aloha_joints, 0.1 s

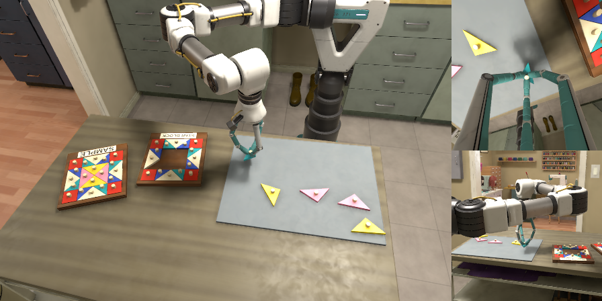R joints 105 57 -95 101 -84 93 7, 517 -247 57, 0 0 -100, -81 -59 0, 7, tips 0 -10 198, 9 5 198, -8 5 199. Torso joints 287. Base. Camera 1143 -126 758, -65 -21 -73, -23 97 -7
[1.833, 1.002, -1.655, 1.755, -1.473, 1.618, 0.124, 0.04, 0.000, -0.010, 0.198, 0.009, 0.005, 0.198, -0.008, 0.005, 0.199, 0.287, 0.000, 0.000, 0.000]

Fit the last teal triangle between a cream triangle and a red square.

[1.859, 1.071, -1.667, 1.674, -1.472, 1.641, 0.062, 0.00, 0.000, -0.004, 0.196, 0.000, 0.000, 0.195, 0.000, 0.000, 0.196, 0.286, 0.000, 0.000, 0.000]
